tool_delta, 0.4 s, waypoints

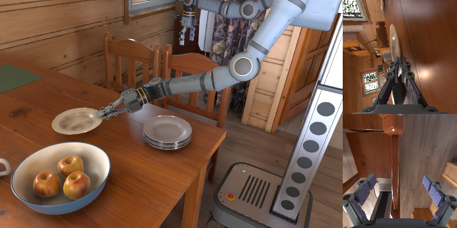R 113 435 1530, 0 100 0, 50 0 86, 106. L -220 515 833, -86 32 -39, 29 95 13, 4. Camera 574, 3 51 86, 100 -6 0

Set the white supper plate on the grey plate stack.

R500500500500500500500 L440507335498491495496
